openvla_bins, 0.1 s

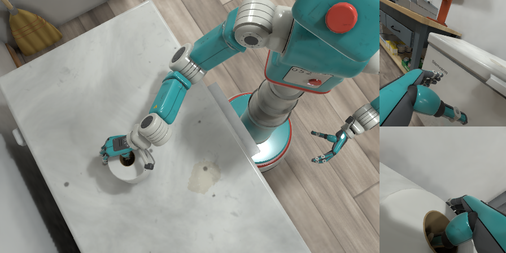R -194 83 946, -30 46 84, -94 2 -34, 34, tips 9 1 81, 15 46 83, 1 45 83, -8 44 81, -19 38 72. L 354 57 1061, -95 3 31, -1 -100 9, 63, tips 10 8 81, 14 -69 82, 3 -70 83, -8 -70 80, -19 -69 68. Camera 1865, -1 -23 -97

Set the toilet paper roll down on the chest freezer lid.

128 128 128 128 128 128 219 128 131 128 127 126 129 128 128 128 128 128 128 128 129 128 128 128 128 128 128 128 255 128 128 128 128 128 128 128 128 128 128 128 128 128 128 128
